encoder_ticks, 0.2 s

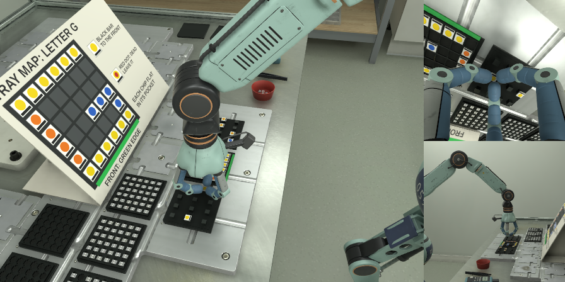R joints 0 38 89 0 45 -75, 544 -2 25, 1 0 -100, 27 96 0, 9, tips 0 -13 133, 10 6 133, -11 6 133. Torso joints 278. Base. Camera 508 445 606, 3 -71 -70, -100 1 -5
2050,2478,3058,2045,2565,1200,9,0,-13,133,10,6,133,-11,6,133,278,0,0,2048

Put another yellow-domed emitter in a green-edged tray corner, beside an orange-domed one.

2085,2452,3120,2051,2530,1161,0,0,-9,130,5,3,129,-6,4,129,278,0,0,2048
